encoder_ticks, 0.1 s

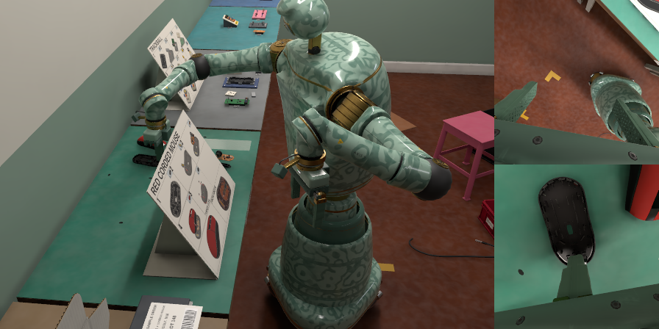R joints 91 33 -85 84 -133 107 53, 578 -188 26, 0 0 -100, -59 -80 1, 0. L joints 143 97 -106 126 160 -147 90, 338 442 196, 0 0 -100, 0 -100 0, 110. Torso joints 227. Base. Camera 777 1270 903, -28 -80 -53, -94 34 -1
3087,2428,1083,2999,530,3260,2647,0,3680,3155,840,3480,3865,380,3077,110,227,0,0,2048

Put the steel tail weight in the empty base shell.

3105,2434,1082,3012,534,3276,2646,0,3680,3156,845,3481,3871,375,3081,110,227,0,0,2048
